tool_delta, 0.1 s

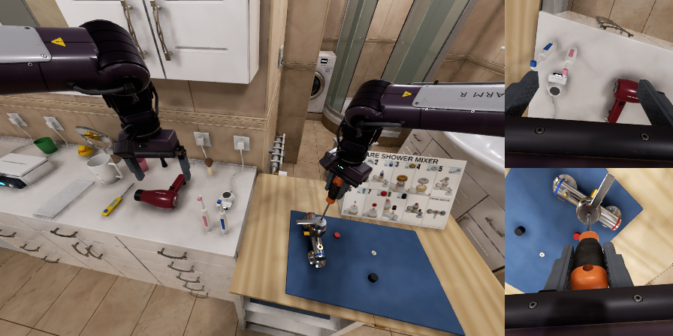R 246 422 373, 0 100 0, -57 0 82, 31. L -227 330 344, 0 100 0, -100 0 0, 110. Base. Camera 731, 0 66 75, 100 0 0

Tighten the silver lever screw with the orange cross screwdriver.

R500499504499499508491 L500500500 B500500500
